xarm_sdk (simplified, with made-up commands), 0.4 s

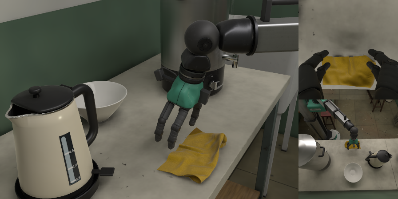R 511 -675 60, 0 -23 -97, -100 -4 0, 100, tips 18 -57 147, 18 58 147, -18 58 147, -18 -58 147. Camera 1111 -345 479, -74 -51 -44, -55 83 -3
arm.set_servo_cartesian([511.2, -674.6, 59.7, 179.8, -13.5, -87.9])
arm.set_gripper_position(673)
arm.move_thumb(18.3, -57.3, 146.9)
arm.move_index(18.4, 58.5, 146.8)
arm.move_middle(-18.4, 57.9, 146.7)
arm.move_ring(-18.4, -58.1, 146.8)

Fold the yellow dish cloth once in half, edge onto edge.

arm.set_servo_cartesian([499.2, -672.4, 60.0, 180.1, -13.8, -78.6])
arm.set_gripper_position(516)
arm.move_thumb(18.3, -48.7, 147.1)
arm.move_index(18.4, 41.1, 146.8)
arm.move_middle(-18.4, 39.5, 146.8)
arm.move_ring(-18.4, -41.0, 146.9)
